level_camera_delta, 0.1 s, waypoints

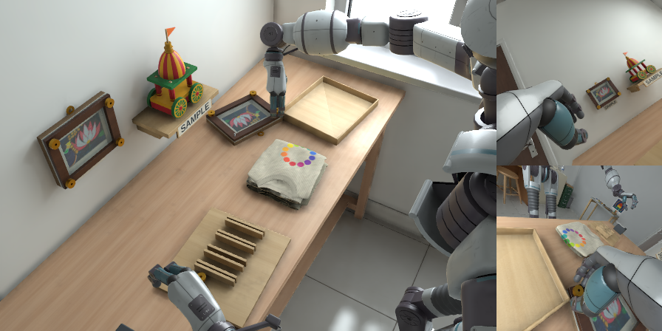R 91 1057 1349, 0 100 0, -9 0 -100, 32, tips 21 31 153, 34 84 155, 9 84 155. L -172 865 517, -56 64 53, 46 77 -44, 24, tips 21 -35 153, 30 -80 155, 6 -80 155. Base. Camera 1112, -1 71 71, 100 1 0

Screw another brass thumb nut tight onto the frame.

R501500503500500500485t500510500i500495500m500494500 L500500500500501500499t500500500m500500499 B500500500
